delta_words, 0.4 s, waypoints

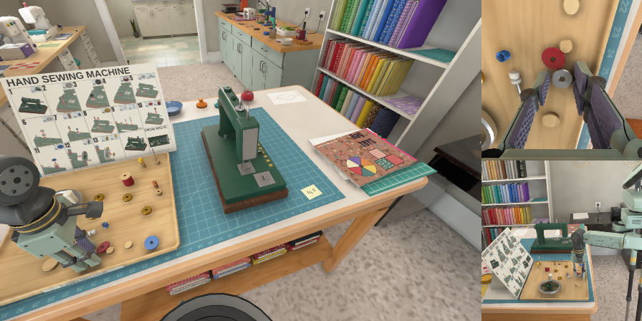R -341 451 183, 0 100 0, 43 0 -91, 32. Base. Head -17 43. Camera 481, 0 68 73, 100 0 0

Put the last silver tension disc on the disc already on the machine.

R right 0 tipaway 0 close 10 B500500500
